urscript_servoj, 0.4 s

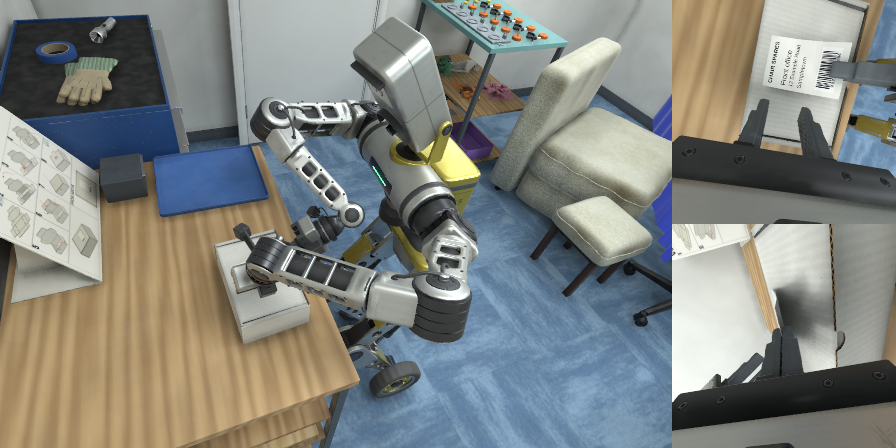R joints 106 -7 -112 123 -139 102 41, 385 62 116, 90 6 -44, -44 -3 -90, 0. L joints -53 136 54 103 -49 59 -45, 445 137 149, 3 -41 -91, -100 -7 0, 36. Torso joints 296. Base. Camera 535 647 902, -31 -61 -73, -93 35 10
servoj([1.8559, -0.1276, -1.9501, 2.1435, -2.4309, 1.7878, 0.7110]) # right
rq_move(255) # right
servoj([-0.9179, 2.3651, 0.9353, 1.8025, -0.8540, 1.0225, -0.7848]) # left
rq_move(171) # left
set_torso([0.296])
set_base([0.000, 0.000, 0.0000])

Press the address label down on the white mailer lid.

servoj([1.8643, -0.1805, -2.0241, 2.1341, -2.4283, 1.7613, 0.7965]) # right
rq_move(254) # right
servoj([-1.0342, 2.3956, 0.9384, 1.8264, -0.7793, 0.7866, -0.8501]) # left
